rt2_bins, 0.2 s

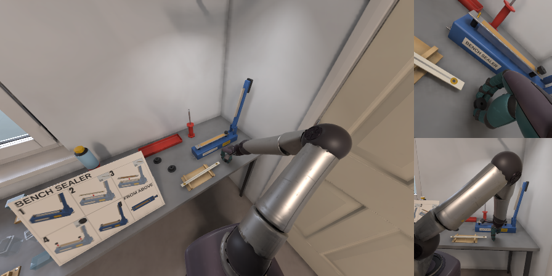R 527 -157 757, 0 0 -100, 96 28 0, 18, tips 15 29 125, 24 62 126, 6 63 126, -10 43 56, -22 42 51. Base. Camera 22 128 1462, 71 -22 -67, -29 -96 0

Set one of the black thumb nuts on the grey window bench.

0 128 128 128 128 128 128 196 128 121 129 129 132 129 128 133 129 128 128 128 128 128 128 128 128 128
